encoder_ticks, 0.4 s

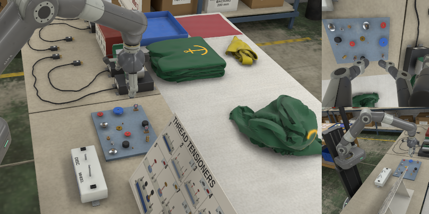R joints -37 41 11 79 -23 68 -75, 511 470 1033, -3 7 -100, -24 97 8, 25, tips 0 -30 176, 30 125 157, 0 18 178, -30 125 157. Torso joints 820. Base. Camera 604 -798 1872, 2 81 -59, 100 1 5
1624,2518,2174,2951,1791,2823,1193,25,0,-30,176,30,125,157,0,18,178,-30,125,157,820,0,0,2048

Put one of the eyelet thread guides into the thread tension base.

1612,2609,2185,2877,1789,2790,1179,14,0,-21,175,30,124,158,0,15,177,-30,124,158,820,0,0,2048
